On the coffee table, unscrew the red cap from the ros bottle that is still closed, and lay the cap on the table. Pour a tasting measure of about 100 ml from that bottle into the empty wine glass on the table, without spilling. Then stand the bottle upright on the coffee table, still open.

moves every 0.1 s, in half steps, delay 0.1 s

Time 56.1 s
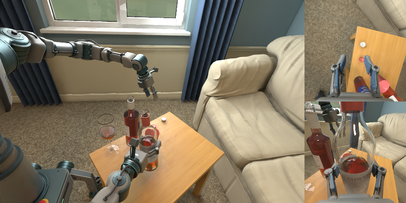C536 R498630355542514590591491459072e435605239 L502629440533594507570480431052e408574464

R499536497505500510500
R499528497502500504500
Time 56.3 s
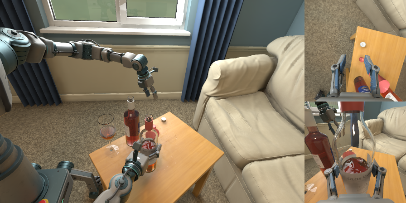C536 R499635355542514590591498458072e434608240 L502629440533594507570480431052e408574464

R498514496
hold
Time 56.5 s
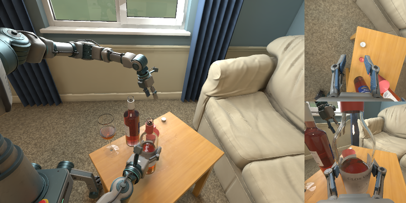C536 R499638355542514590591499458072e431611242 L502629440533594507570480431052e408575464

R498494499
hold
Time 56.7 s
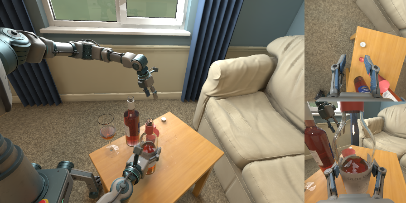C536 R499638355542514590591499458072e431612243 L502629440533594507570480431052e408574464

R498494499502500501500
hold
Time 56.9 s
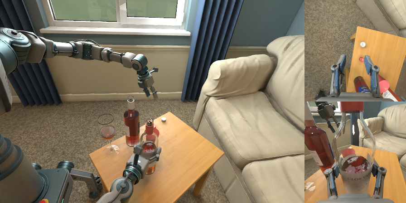C536 R499638355542514590591499458072e431612243 L502629440533594507570480431052e408574464

hold
hold
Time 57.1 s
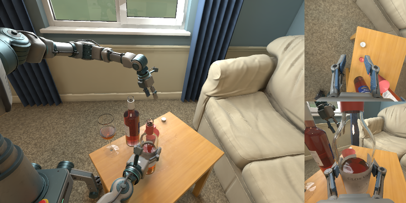C536 R499639355542514590591500458072e430612243 L502629440533594507570480431052e408574464

hold
hold
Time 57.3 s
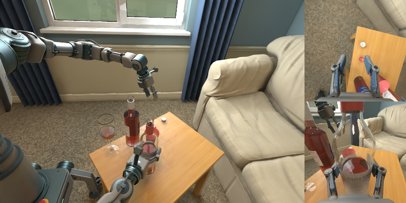C536 R499639355542514590591500458072e430612243 L502629440533594507570480431052e408574464

hold
R497496498
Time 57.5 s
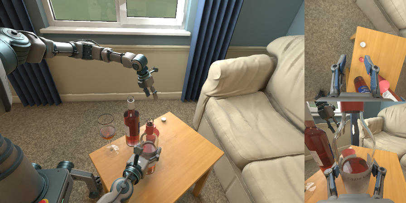C536 R499639355542514590591500458072e430612243 L502629440533594507570480431052e408574464

R497498498
R498498499
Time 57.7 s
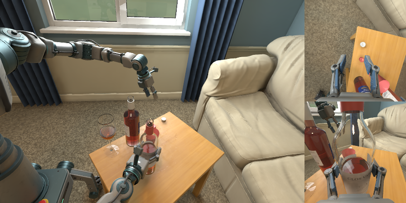C536 R499639355542514590591500458072e430612243 L502629440533594507570480431052e408574464

R498496499
R498496499
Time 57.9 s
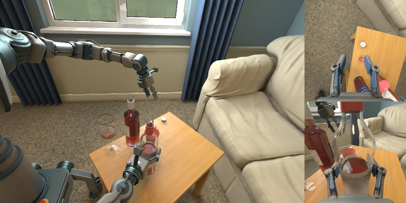C536 R499639355542514590591500458072e430613243 L502629440533594507570480431052e408574464

R498498499
R499498497
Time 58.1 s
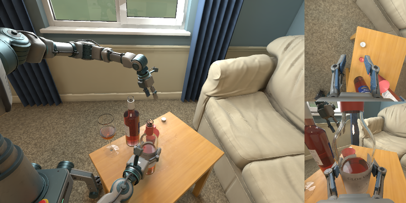C536 R499640355542514590591500458072e430613244 L502629440533594507570480431052e408574464

R498494499
R498494499
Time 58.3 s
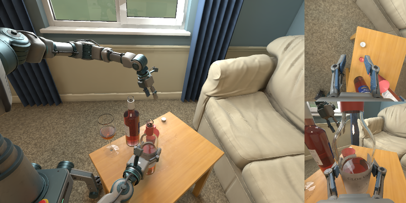C536 R499640355542513590591500458072e429613244 L501629440533594507570480431052e408574464

hold
hold
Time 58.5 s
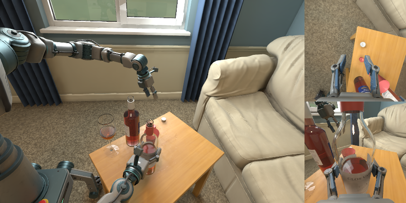C536 R499640355542514590591500458072e430613244 L502629440533594507570480431052e408575464

hold
hold
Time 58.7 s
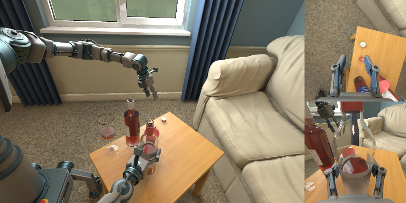C536 R499640355542513590591500458072e429613244 L502629440533594507570480431052e408575464

R497496498500500500524
hold
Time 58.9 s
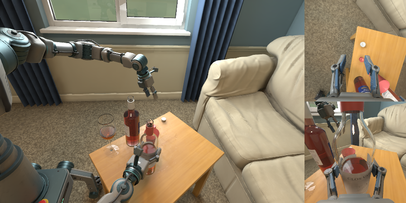C536 R499640355542514590591500458072e430613244 L502629440533594507570480431052e408575464

hold
hold
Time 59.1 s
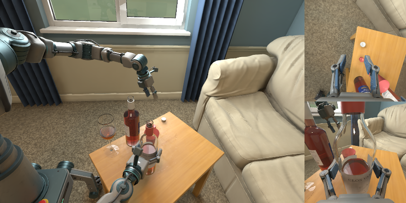C536 R499639355542513590591500458092e429613244 L501629440533594507570480431052e408574464

hold
R496496488
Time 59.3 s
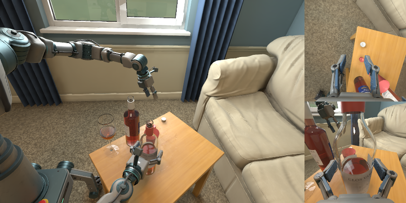C536 R499640355542514590591500458096e430613244 L501629440533594507570480431052e408575464

R488494474
R478492454
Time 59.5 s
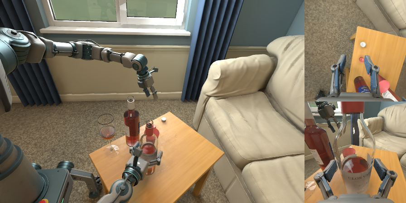C536 R498639354542514590591500458096e429613243 L501629440533594507570480431052e408575464

R470486438
R465472426
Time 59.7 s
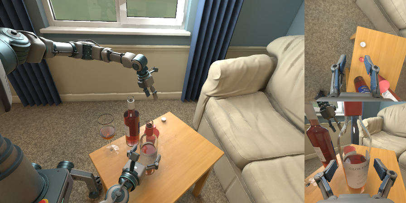C536 R496639348542514590591500458096e427612238 L501629440533594506570480431052e408575464

R465456423
R466446428500498500500
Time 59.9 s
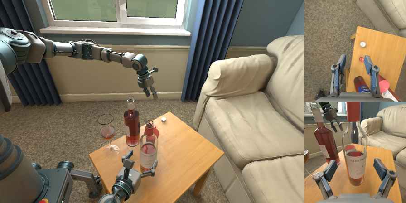C536 R492636340542514590591500458096e423610231 L501629440533594506570480431052e408575464

R471446440
R478456454
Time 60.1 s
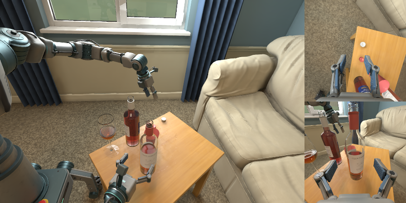C536 R488630332542515590591500458096e420605222 L501629440533594507570480431052e408575464

R485470470
R491480483
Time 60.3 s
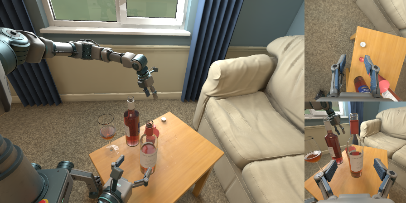C536 R486626328542515590591500458096e418600217 L501629440533594507570480431052e408575464

hold
hold
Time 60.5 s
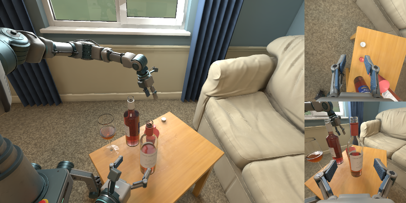C536 R486625326541514590591500458096e417599215 L501629440533594507570480431052e408575464

hold
hold
